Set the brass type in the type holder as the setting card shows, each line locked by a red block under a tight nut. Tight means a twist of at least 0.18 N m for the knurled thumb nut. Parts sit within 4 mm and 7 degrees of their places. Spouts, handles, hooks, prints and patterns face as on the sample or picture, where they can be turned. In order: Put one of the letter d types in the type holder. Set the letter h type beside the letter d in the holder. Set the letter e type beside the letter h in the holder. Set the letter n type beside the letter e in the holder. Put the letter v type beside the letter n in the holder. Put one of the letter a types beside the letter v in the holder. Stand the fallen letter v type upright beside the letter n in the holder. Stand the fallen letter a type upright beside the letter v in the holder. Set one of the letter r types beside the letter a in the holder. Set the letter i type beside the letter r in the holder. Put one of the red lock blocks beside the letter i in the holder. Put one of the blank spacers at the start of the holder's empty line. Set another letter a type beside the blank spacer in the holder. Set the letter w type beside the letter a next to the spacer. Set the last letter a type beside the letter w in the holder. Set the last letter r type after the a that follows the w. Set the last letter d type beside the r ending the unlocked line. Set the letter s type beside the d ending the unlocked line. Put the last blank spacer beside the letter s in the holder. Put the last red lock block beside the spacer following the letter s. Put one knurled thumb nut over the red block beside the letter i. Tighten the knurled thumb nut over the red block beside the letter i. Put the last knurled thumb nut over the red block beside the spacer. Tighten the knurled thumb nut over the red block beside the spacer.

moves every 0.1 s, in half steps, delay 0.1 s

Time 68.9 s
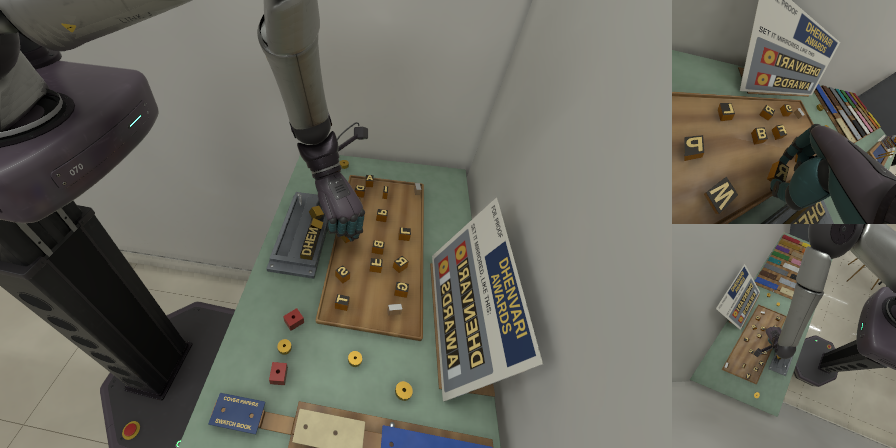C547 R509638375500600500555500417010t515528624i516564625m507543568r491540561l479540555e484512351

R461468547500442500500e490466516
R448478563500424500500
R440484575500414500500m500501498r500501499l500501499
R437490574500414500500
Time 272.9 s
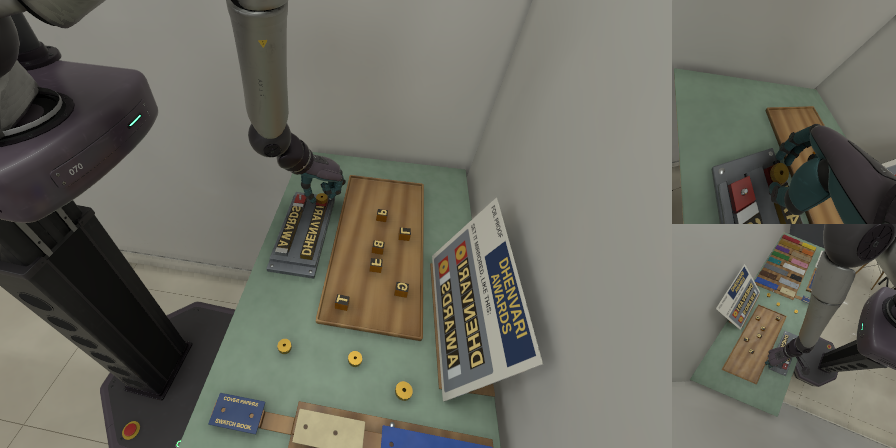C547 R495641403499600500576501565028t515525624i524567625m506568625r490540566l478540559e482505359

R503498495502454499500t500503501i500495500m500496500
R503498497502480499500i500495500m500496500
Rt500503500i500497500m500495500
Ri499500500m500501500
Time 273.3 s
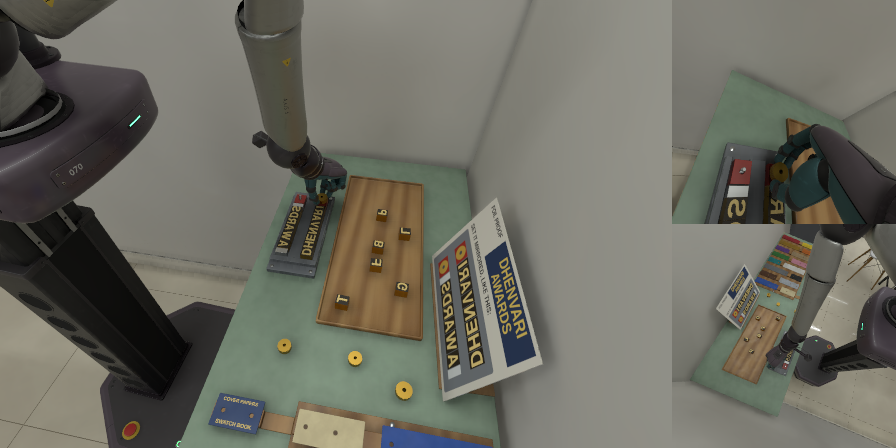C547 R495641403500600499556501583021t515527625i525563626m506564625r490540566l478540559e483506351

Rt500509498i499495499m500497499r500500499
R499498498502504499500t501516496i498492497m500494497r500500497l501500497
R499498498502518499500t501517495i498491497m500492497
R500498500500538500500t501517495i498490497m500492497r500500497
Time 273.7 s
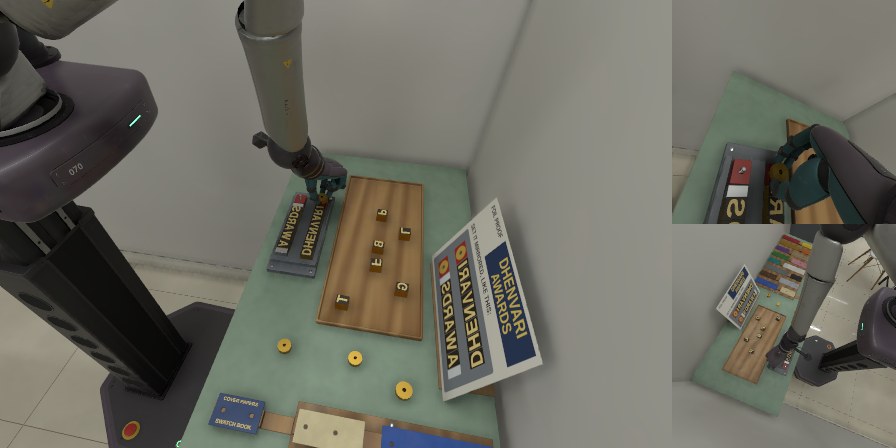C547 R495641403500600500556500583019t515529624i524562626m506563625r490540564l479540558e483506351

R500498500500570500500r500500497l501500498
R502498499500598500500t503518495i498490497m499491497l501500498e479488617
R500498497499604498500t505521493i498490496m499490496r500500497l500500498
R501498494499598498500t508524492i498490496m499490496r500500497l500500498
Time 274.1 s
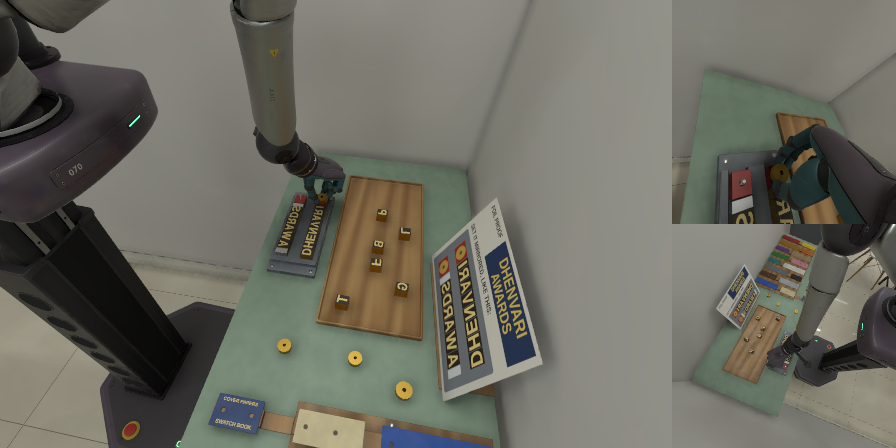C547 R495641403499600501583500555018t511529624i524560625m506563625r490540561l479540555e480504367

R501498494497582497500l500500498
R499496496499570498500t511524493r500501497l500501498
R499496498499562498500t511523492i497489496l500501498
R497498500500556500500
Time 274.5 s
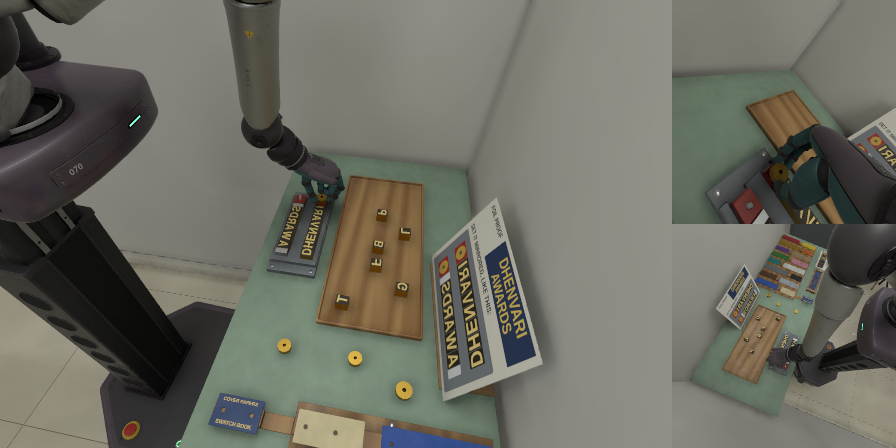C547 R495641403500600500599500512017t510530624i524560625m506562625r490540558l479540552e477504379

R497498500500546500500
R497498500500536500500t513523492i498488496r499501499l500501499
R497498500498526501500
R497498500498522501500
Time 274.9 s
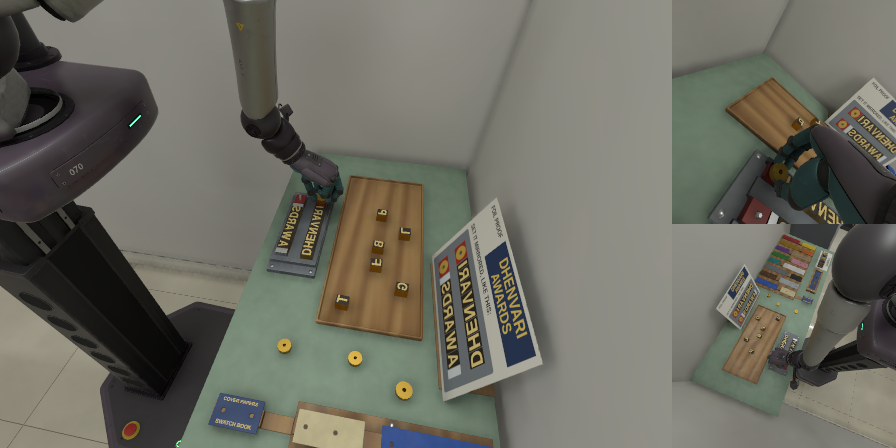C547 R495641403500600500599500488017t509530624i525560625m506562625r490541557l478541551e475505383

R498498501500520500500t515523492m500490496r500502499
R498498501500520500500
R498498501500520500500
R498498501500520500500t516524492i496488496
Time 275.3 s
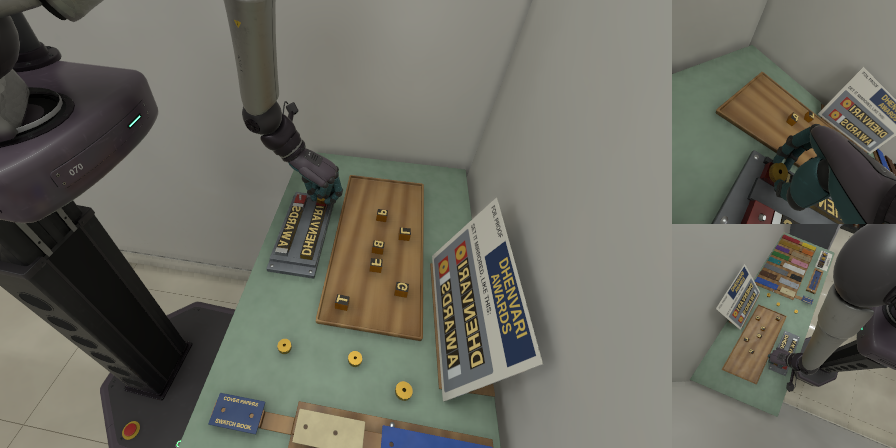C547 R495641403500600500597500477016t509530624i525560625m506562625r490543556l478542551e474505385

R498498501500520500500
R498498501500520500500
R498498501500518500500
R498498501500518500500
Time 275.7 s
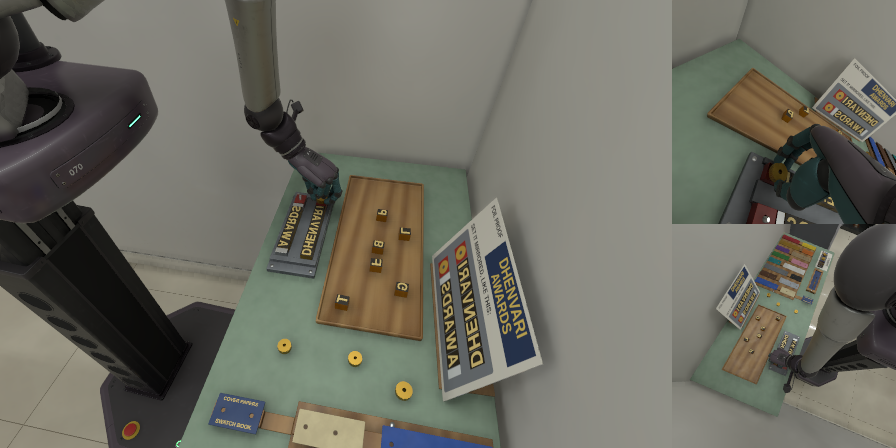C547 R495641402500600500594500466017t512529624i524561626m506561625r490543556l478542551e474505386

R500498503500518500500t514524491i497485494m499492496
R498498504500520500500
R498498504500520500500
R500498503502520499500
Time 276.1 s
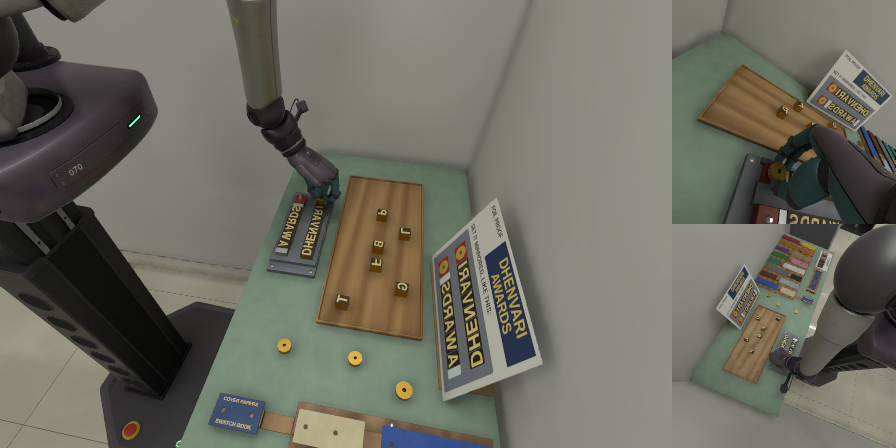C547 R495641402500600499590500457017t515529624i524562626m505560624r490543556l478542551e474506386

R501498504502518499500
R501498504502520499500
R501498504500528500500
R501498504500540500500
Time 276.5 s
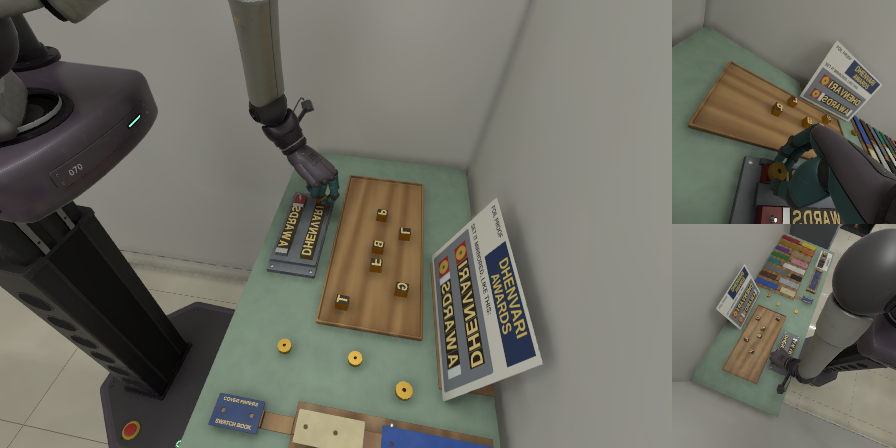C547 R495641402500600500585500447017t515529624i524562626m505560624r490543556l478542551e474507387

R501496504500550500500
R501498504502554499500
R500498503502546499500
R501498502500536500500
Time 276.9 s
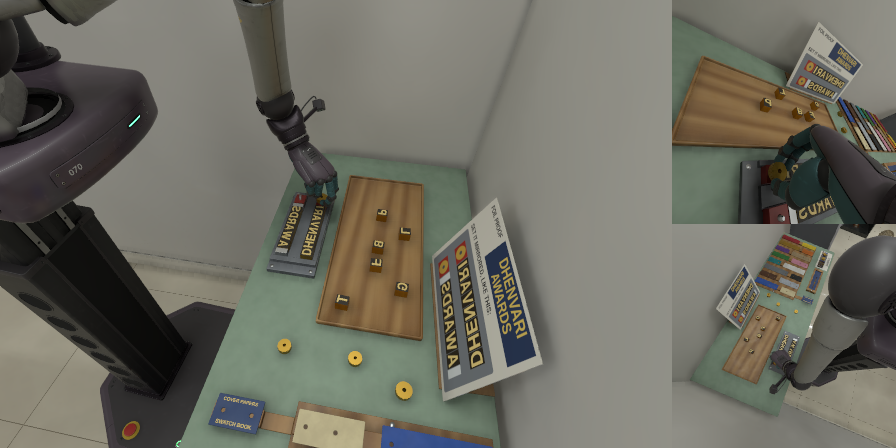C547 R495641403500600499568500427017t514529624i524562626m505561625r490543556l478542551e475509386

R501496502500526500500
R501498502500522500500
R501498502502520499500
R499498498500498500500
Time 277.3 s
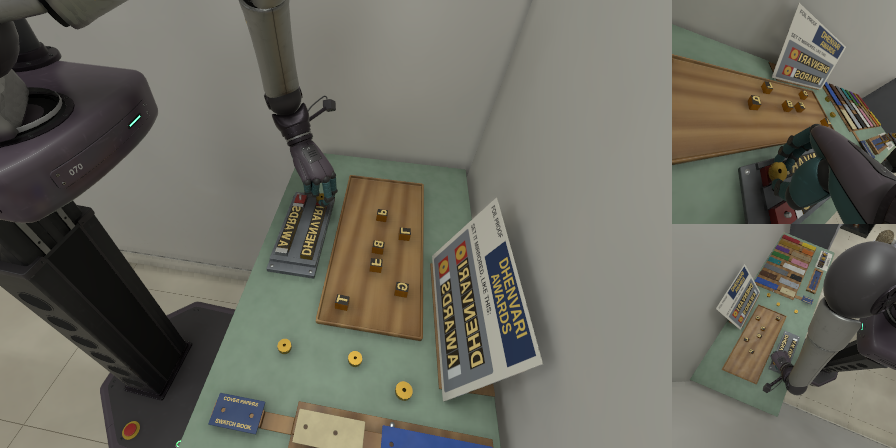C547 R495641403500600499557500418018t514529624i524562626m505562625r490543556l478542551e476511386

Rt506522492
R495498497t501521493
hold
Rt499520493i498486495
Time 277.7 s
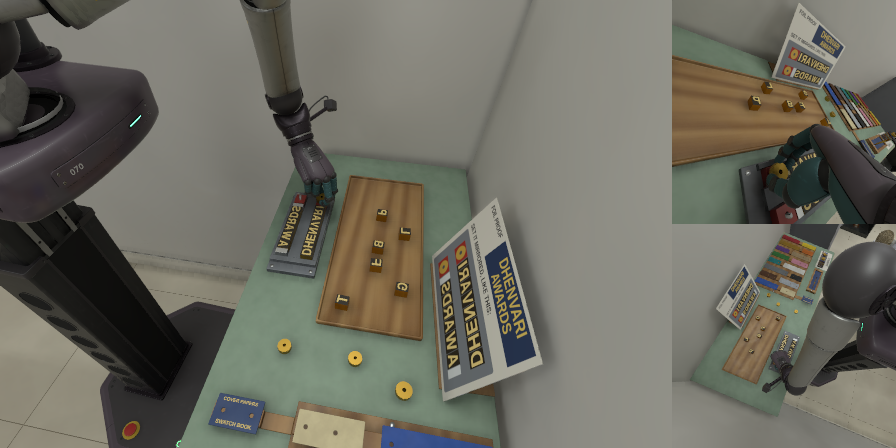C547 R495641403500600499559500419016t523531624i524561625m505562625r490543556l478542551e476511386

Rt499516495i498489496m500493497
R497498500502498499500t500505499i499496499m500498499
R500500500502496499500t500499500i499501500m500501500
R500500500502494499500t500497500i500503500m500503500
R500500500500490500500t501495500i500505500m500505500
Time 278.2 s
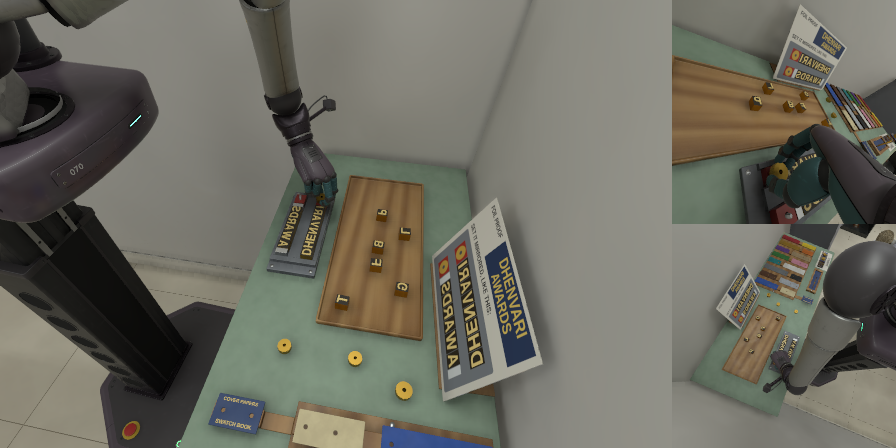C547 R496641403500600500560500420020t523529624i524563626m505564625r490543556l478542551e476510386

R499500498500476500500t497494500i500508500m501507500r500498504l500499504
R499498498500456500500t495496500i500506500m501505500r500499503l500499503
R499498498500424500500t494498500i500503500m501502500r500498507l501498506
R499496498500398500500t495500500r500499504l500499503
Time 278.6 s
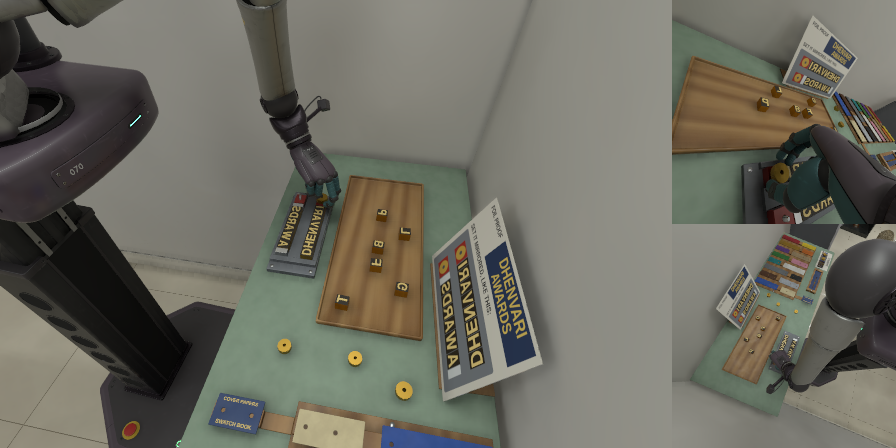C547 R496642403500600500576500435031t519524624i524570626m506570625r490541559l478540554e475508386

R497498500500380500500t497500500l500500503
R494498499501378502500t498505500i500494500m500496500r500500504l501499503
R493500498501388502500l501499503
R493500498501408502500t499501500i500494499m500496500r500500503
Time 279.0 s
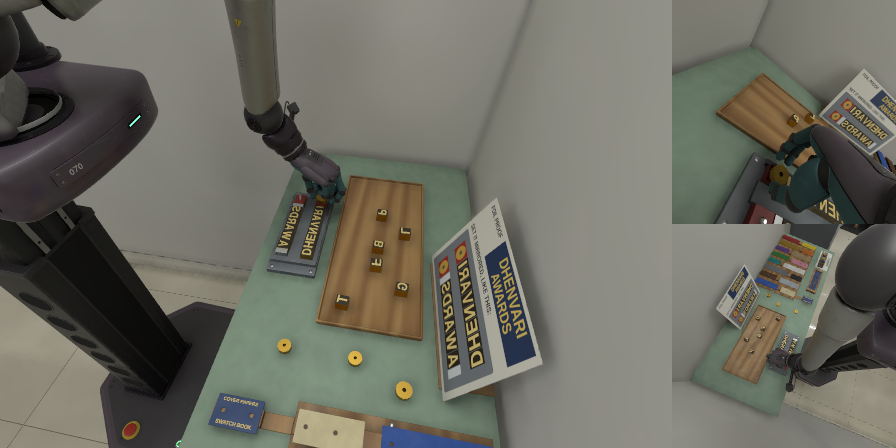C547 R496642403499600499600500496026t516526624i524566626m506567625r490540565l479539559e475504383

R495498497502440499500t499498500i500494500m500496501
Ri500495500m500496501
R499498498i500501500m500496500
Rm500494500
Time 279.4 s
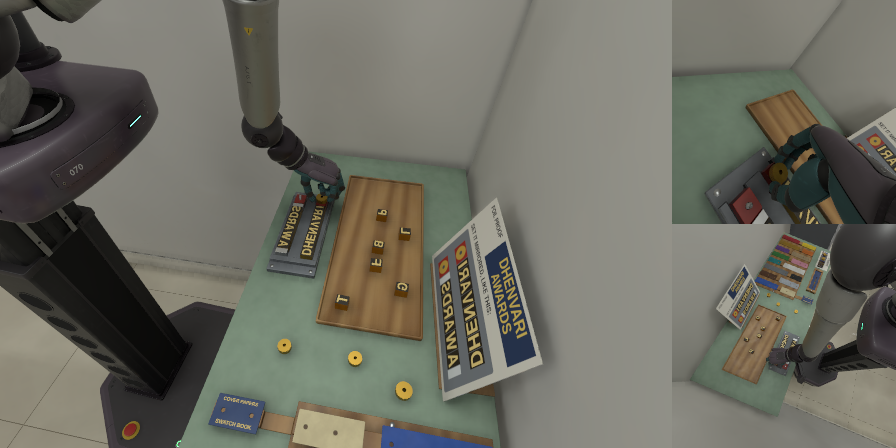C547 R496641403500600500598500522024t515524624i524563626m506563626r490540566l479539559e477504378

Rt500501500i500499500m500499500
Rt501510498i499492499m500496498r500500499l500500499
Rt501518495i498488497m500492495r500500497l501500498
Rt502523493i498486496m500489495l501500497
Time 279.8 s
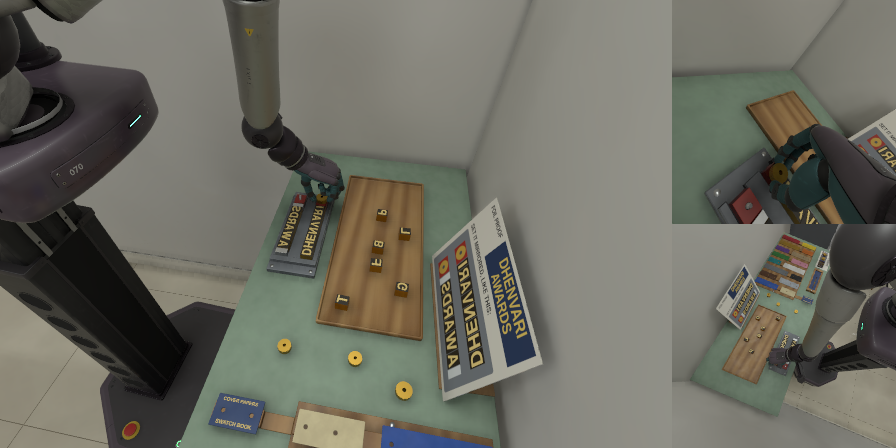C547 R496642403500600500598500522019t515527624i524562626m506561625r490540565l479539559e477504378

Rt501515496i499491497m500493497r500500497
R497498500500502500500r500500497l501500497
R497498500500510500500i498491497
R497498500500520500500t502516496m500493497r500500497l500500498
R497498500500532500500t502518495i498489496m500492496r500500497l500500498
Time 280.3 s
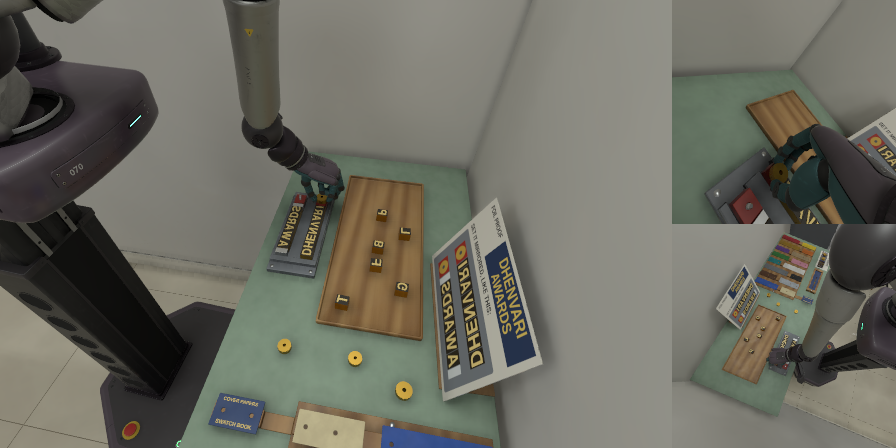C547 R496642403500600500598500519018t515528624i524561626m506561625r490540561l480539555e476504379

R497498500500538500500t503519494i498489496m499491496l500500498
R497498500500544500500t504521493i497488495m499489495r500501498l500501498e489502527
R497498500500544500500t506521494i497489496r500501498
R499498498500546500500l500501499
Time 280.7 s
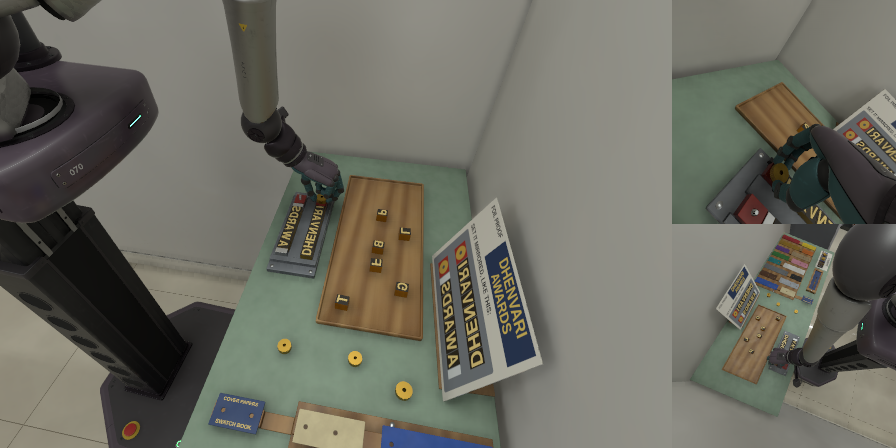C547 R496642403500600500600500498018t511528624i524560625m506561625r490541558l479539553e475504383

R497498497500546500500t509521493r499501499l500501499
R497498497500538500500
Rt512521493r499501499l500501499
hold
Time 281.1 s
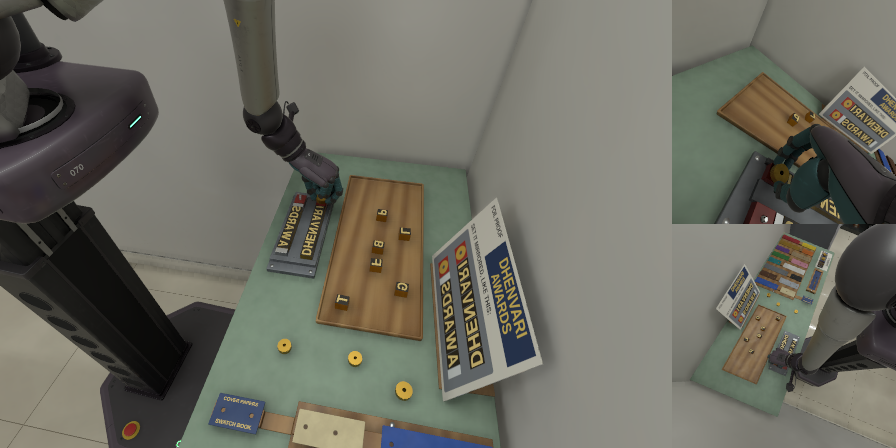C547 R496642403500600501597500475017t512528624i524559625m506562625r490541557l478541552e473505386

hold
Rt504520494m499487495r500501499l500501500
R496498495500502500500
hold
hold
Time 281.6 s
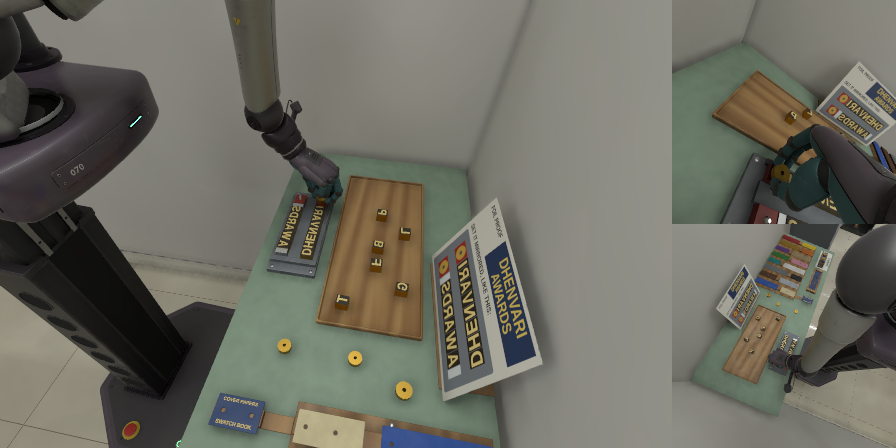C547 R496642404500600501596500472017t516529624i524559625m506563626r490543556l478542551e473505386

R496498495500516500500
R496498495500530500500
R496498495498540501500
R496498495498544501500
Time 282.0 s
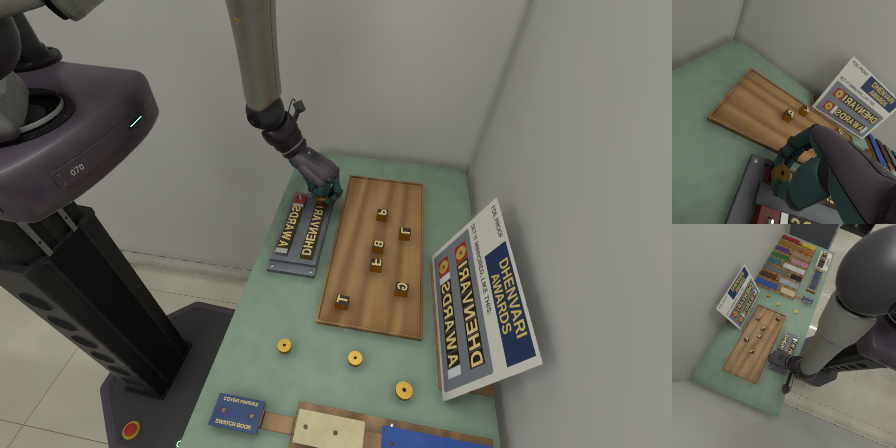C547 R496642404500600501592500461017t514529624i524558625m506563626r490543556l478542551e473505387

R495498494498546501500
R495498494500546500500t507520493i499493497m499485493
R495498494500546500500
R495498494500544500500t509520494
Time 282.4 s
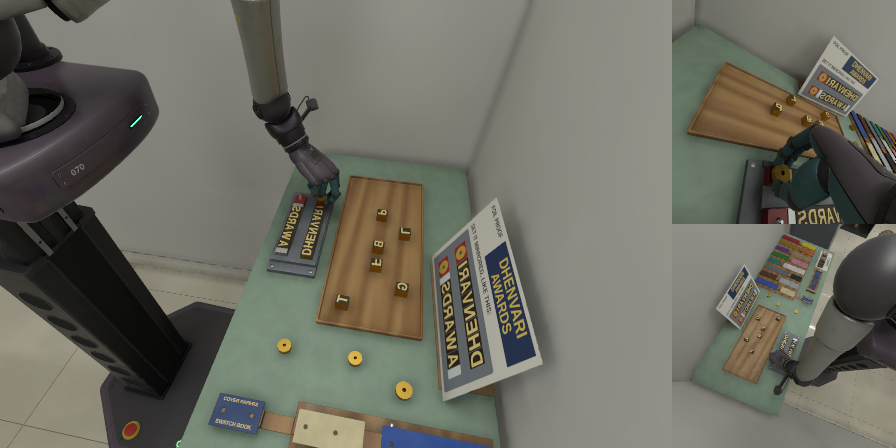C547 R496642404500600500581500442017t512529624i524558625m506564626r490543556l478542551e473506388

R496498495498534501500
Rt511520494
hold
Rt509522493i497491498m500482493
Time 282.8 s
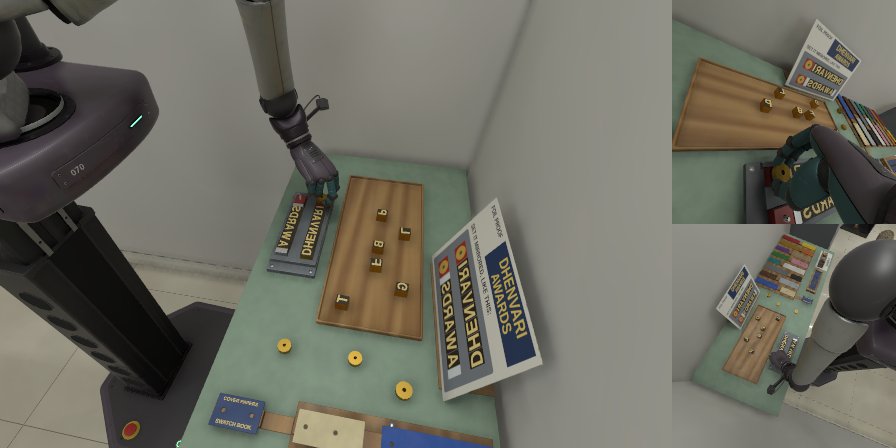C547 R496642404500600500570500429013t520532623i525557624m505564626r490543556l478542551e474508388

Rt501518494m500482492
hold
R496498498500500500500
Rt499517494m499481492
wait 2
R493500495500498500500t499511497i499496498m500488495
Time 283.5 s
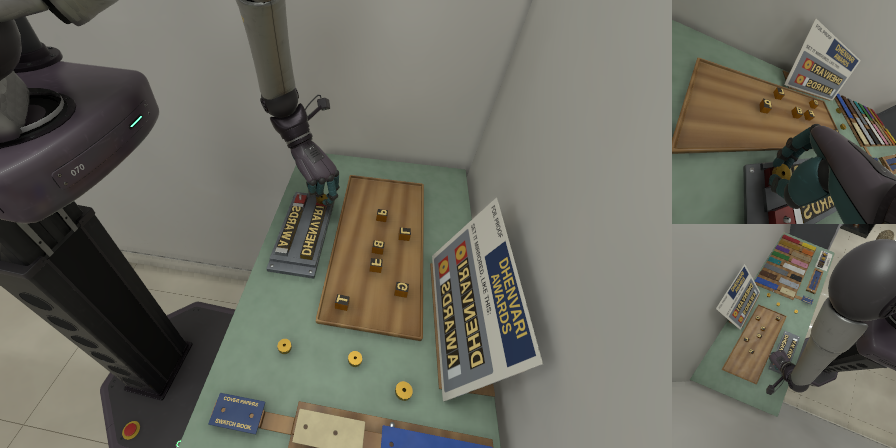C547 R496641404500600500570500429013t519532624i524556625m505563627r490543556l478542551e474508388

R492500493500496500500t500502500i500499500m500498499
R492500493500494500500t500498500i500502500m500502500
R492500493500492500500t500497500i500504500m500504500
R495500494500478500500t499492500i501511500m500507499r500499502l500499501
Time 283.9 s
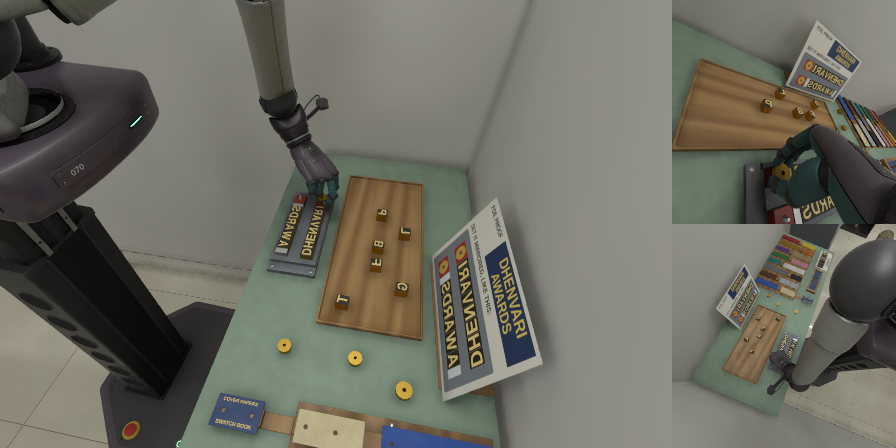C547 R496641404500600500572500431018t520530624i525559625m505566627r490543556l478542551e474508388

R495500494500462500500t497491500i501513499r500497503l500500503
R499498496500434500500t497496500i500512499m501505498r500498506l500499504
R500498497500412500500t497499500i498505500m501502499r500499504l501498506
R499498498500396500500i498500501m501499500
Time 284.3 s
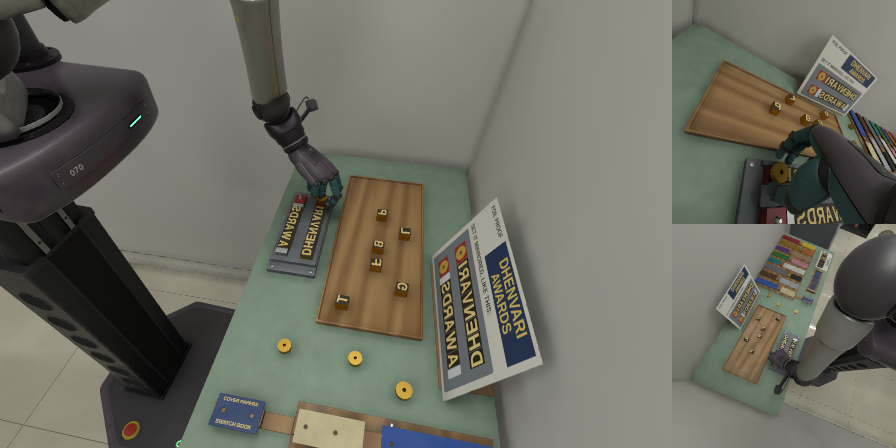C547 R496641403500600500590500456034t517523624i525572625m506572625r490540561l478541555e473505388

R494500499500392500500t498505501i499497501m500496501r500500505l501498504
R493498498500402500500t499505500i500496500
R494498499500418500500i500495500m500495500
R496498498502446499500t499499500i500495500m500494500
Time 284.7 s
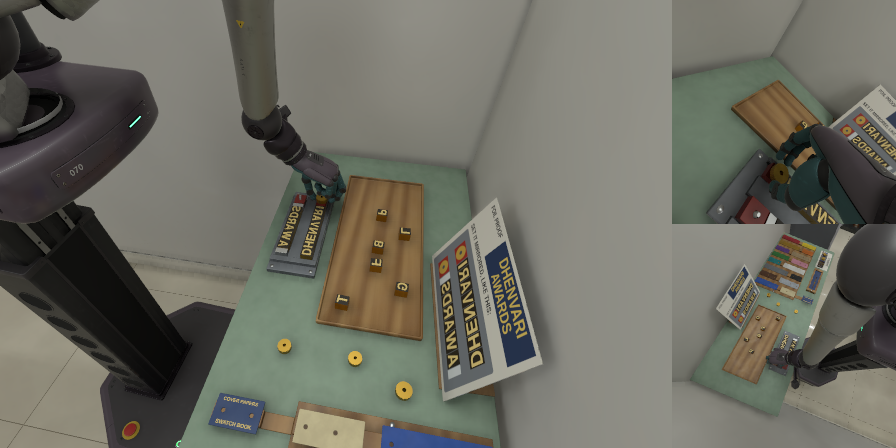C547 R496642403500600499599501510027t516526625i524568625m506568626r490540565l478539559e475503382

Ri500495500m500494500
R499498498i500495500m500494500
Ri500495500m500499500
Ri500495500
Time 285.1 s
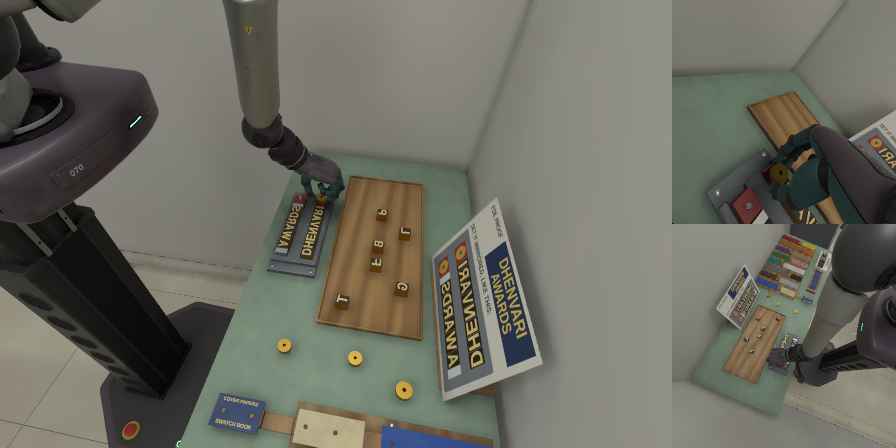C547 R496641403500600500597500522023t515525625i524563626m506563626r490540566l478539559e476504379

Rt500505499i499498499m500497499
Rt501510498i499496499m500494498r500500499l501501499
R497500500500502500500t501512497i499495498m500493497r500500497l501501497
R499498498500510500500t501513497i499493498m500492497
R499498498500522500500t501515496i499492497m499491496r500500497
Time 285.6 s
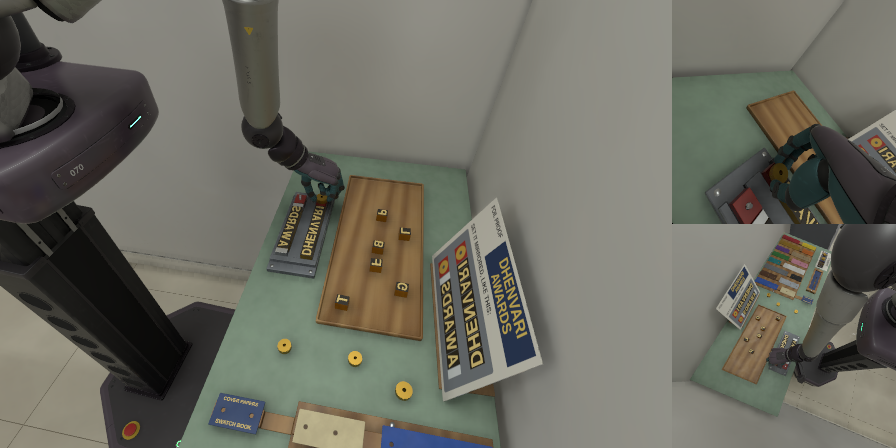C547 R496642403500600500598500521019t515527624i524561625m507562626r490540563l479540557e476504379

R499498498500534500500r500500497l500500498
R497498500500540500500t502516496l500500498
R497498500500544500500t504516496r500500497l500500498
R496498498500544500500t505518495i498492498m500491497r500501497l501501498
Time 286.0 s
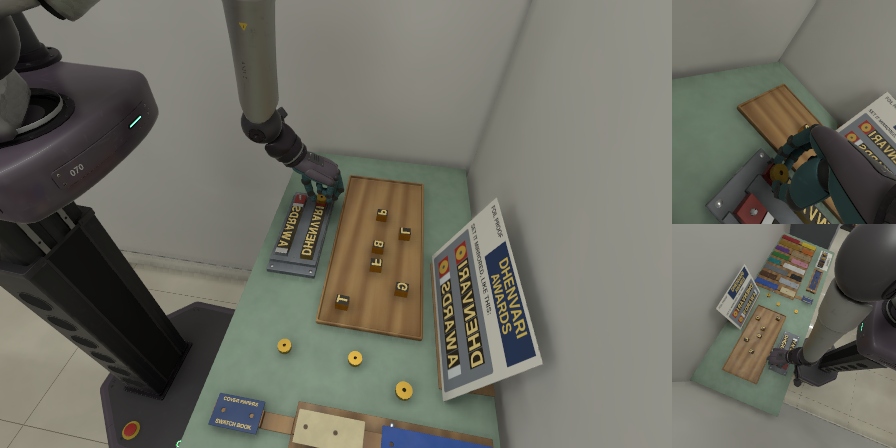C547 R496642403500600500600500501018t512528624i524560625m506561625r490540560l479540555e474504384

R496498498500544500500t507520494i498491497m500490496l501501498
R497498500500544500500t508522493i498490497m500488495r500501498l500501498
R499498498500538500500t509522493r500501498l500501498
Rm499487494
